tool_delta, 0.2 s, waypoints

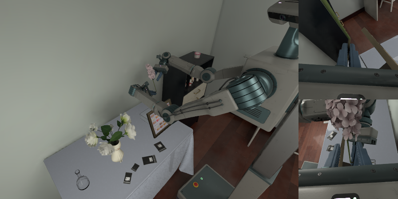R 50 551 1041, -44 56 -70, -79 12 60, 34. L 45 680 1035, 75 44 50, 34 39 -85, 3. Camera 1715, 0 58 81, 100 0 0

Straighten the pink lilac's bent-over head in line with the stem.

R501497529500500500500 L500500500500500500497
